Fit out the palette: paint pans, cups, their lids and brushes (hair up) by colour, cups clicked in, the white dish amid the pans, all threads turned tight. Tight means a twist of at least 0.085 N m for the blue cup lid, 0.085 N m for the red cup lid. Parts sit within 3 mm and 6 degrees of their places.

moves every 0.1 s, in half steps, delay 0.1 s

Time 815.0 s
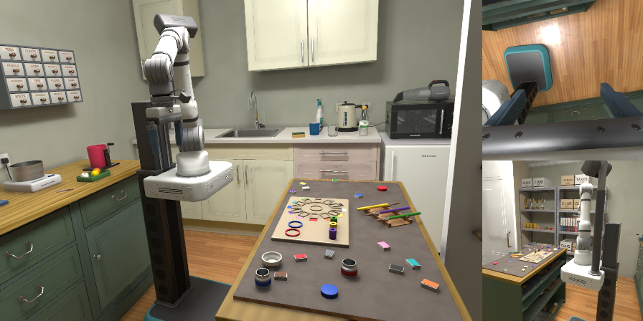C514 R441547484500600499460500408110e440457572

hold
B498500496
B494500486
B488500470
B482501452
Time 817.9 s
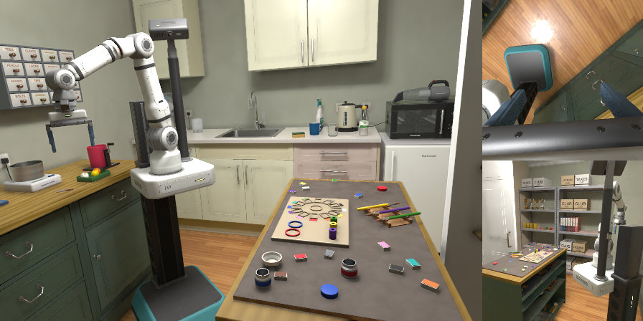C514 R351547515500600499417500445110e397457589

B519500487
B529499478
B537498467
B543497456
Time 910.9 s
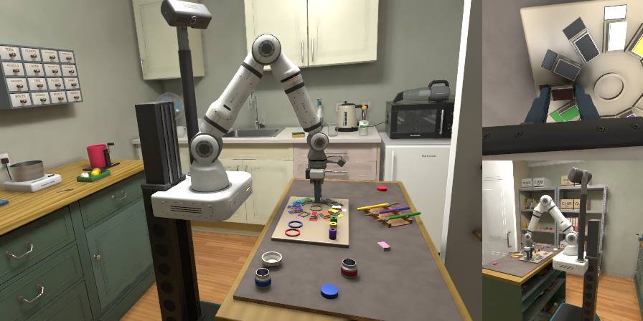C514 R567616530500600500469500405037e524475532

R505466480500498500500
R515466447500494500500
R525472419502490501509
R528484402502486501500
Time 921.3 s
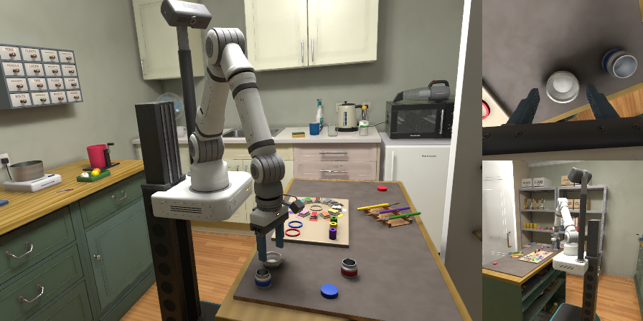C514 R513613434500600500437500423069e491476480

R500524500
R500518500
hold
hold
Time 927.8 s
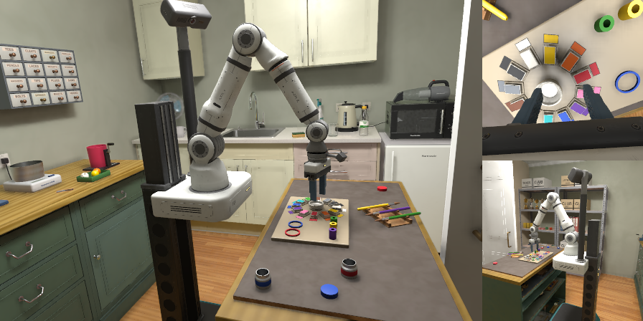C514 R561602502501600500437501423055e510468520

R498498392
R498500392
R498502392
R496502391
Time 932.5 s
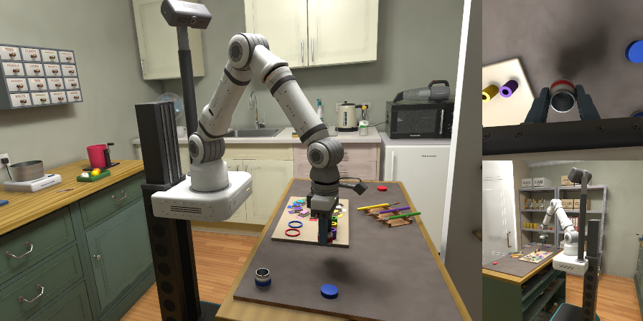C514 R548606439500600500457500410037e506479486

R448502601502470501500
R449512598502472501500
R453522591502476501500
R469530563500484500500
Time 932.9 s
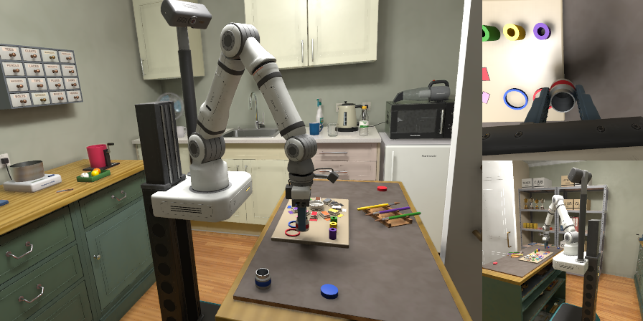C514 R537607460500600500477500403037e501470497

R485532530
R496522509
hold
hold
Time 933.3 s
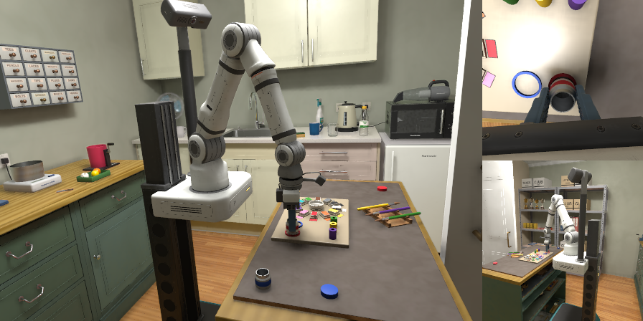C514 R533613469500600500484500401037e502471498

hold
hold
hold
R500502500
R501506498502500501500
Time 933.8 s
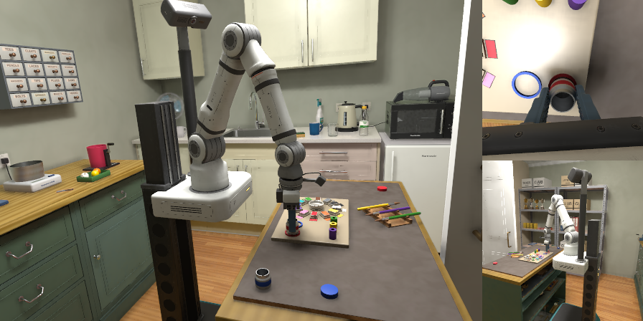C514 R533613469500600500484500401037e502471498

R503508499
R500508500
R500508500
R500508500
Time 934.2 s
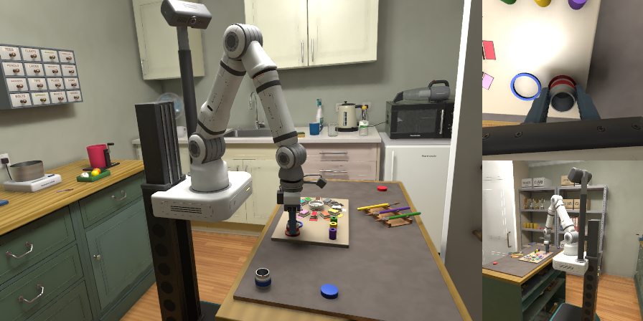C514 R533614469500600500484500401037e504472496

hold
R500502500
hold
hold
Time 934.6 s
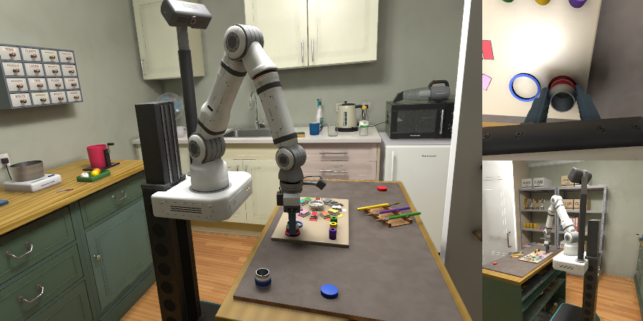C514 R533615469500600500484500401037e504472496

R501502498500500500510
R501502498500500500507
hold
R500502500
R499492502
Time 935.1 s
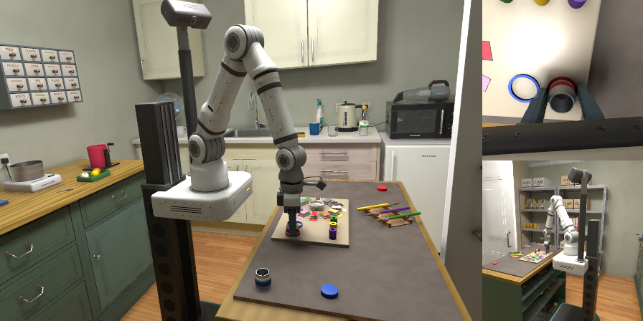C514 R533615469500600500484500401044e504472496

R499476502
R498452495500496500500
R495424488500492500500
R484418470500488500510
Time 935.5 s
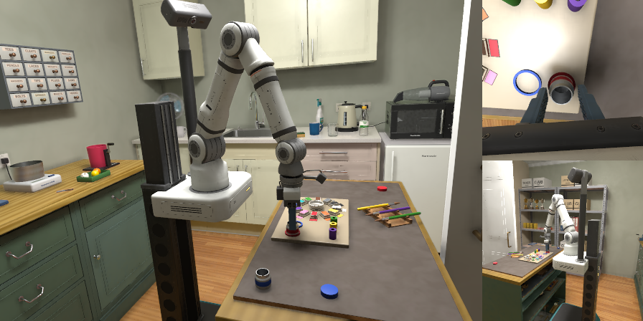C514 R533608468500600500486500401044e501470499

R472430444500482500500
R463456421500478500500
R457480407500476500500
R454496404500476500500
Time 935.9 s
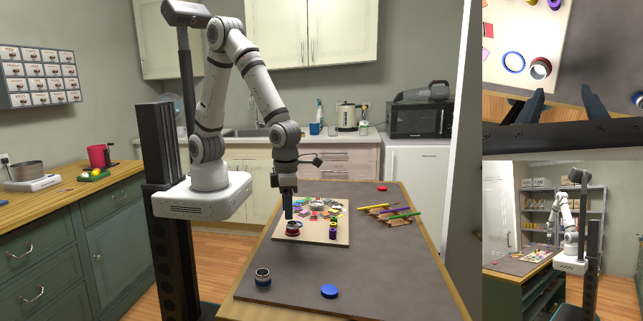C514 R525595453500600500502500400054e489465500

R452500403500478500500
R452502403500478500500
R452502403500476500500
R452504403499476502500
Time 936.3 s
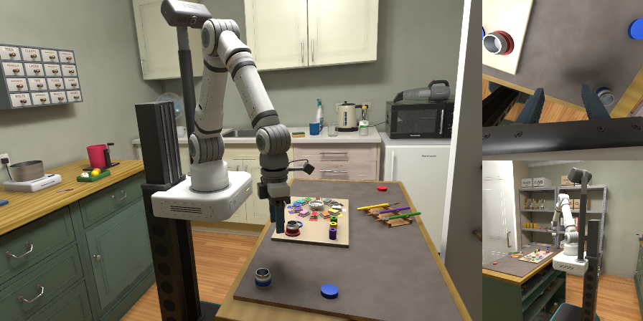C514 R516595433501600501518501402054e486469489

R454508404499476502500
R459526415498480499500
R468554433498484499500
R480566459499488502500
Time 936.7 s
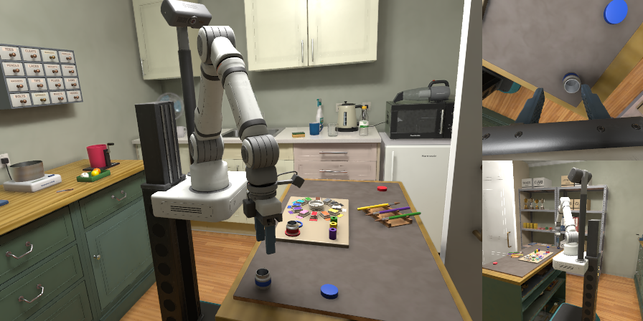C514 R508599416501600501532500405054e484474480

R491556482
R499532497498498499500
R499512502
R500502500
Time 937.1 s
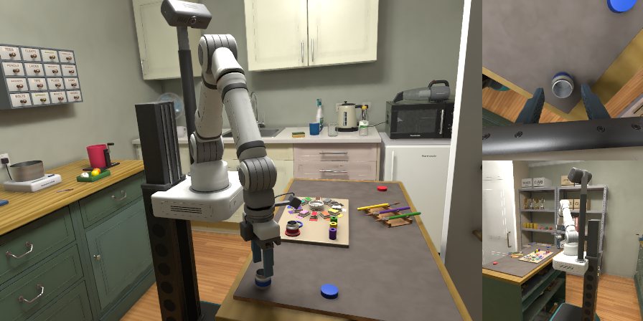C514 R506609413500600501536500407054e485481471

hold
hold
R500504500
R500510500
R500520500
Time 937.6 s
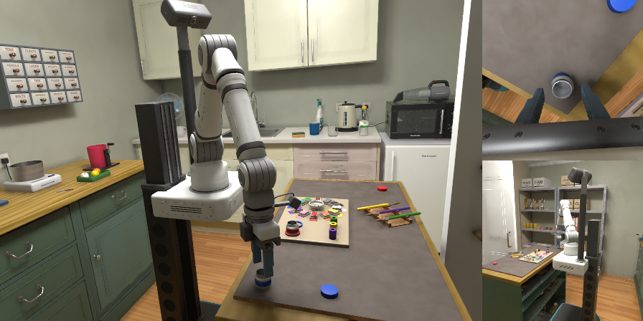C514 R506610412500600500536500407054e486482470

R499526502
R499530502
R500530500
R500524500
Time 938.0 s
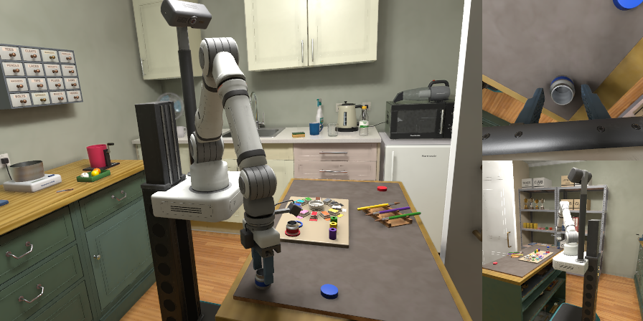C514 R506615413500600500536500407054e487485467

R500514500
hold
hold
R500500500500500500473
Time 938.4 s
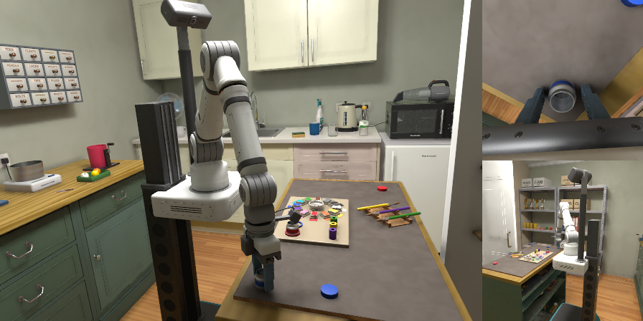C514 R506618413500600500536500407054e487486466

hold
hold
hold
hold
